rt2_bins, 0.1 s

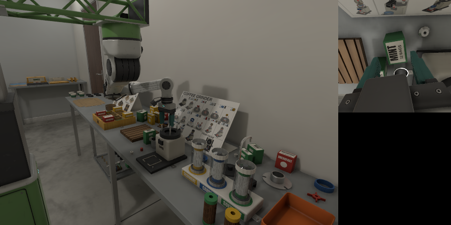R 610 84 117, 0 0 -100, 15 -99 0, 64. Base. Camera 23 -685 483, 59 75 -30, 79 -62 1

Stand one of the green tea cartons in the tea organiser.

0 128 127 123 128 128 128 81 128 128 128
